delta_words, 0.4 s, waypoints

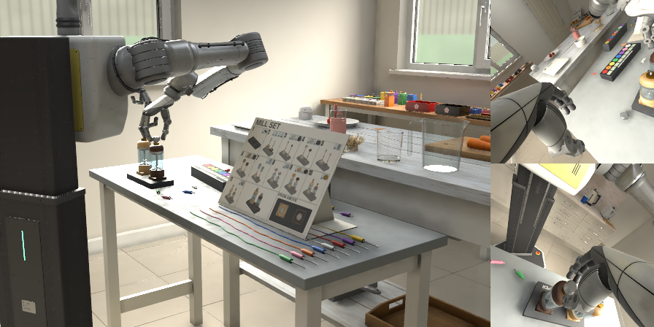R -314 356 2057, 0 100 1, -92 0 -39, 30, tips 15 28 134, 26 74 135, 7 74 135, -11 44 68. L -442 308 2358, 0 100 -3, -99 0 -15, 61, tips 12 -12 134, 25 -89 135, 7 -89 135, -11 -44 71. Base. Camera 529, 0 22 98, 100 0 0

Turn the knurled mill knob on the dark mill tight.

R left 2 away 1 ccw 47 tipright 1 open 1t500499501i500500500m500500500r500500503 L left 1 down 1 away 1t500500500m500500500r500500500 B500500500
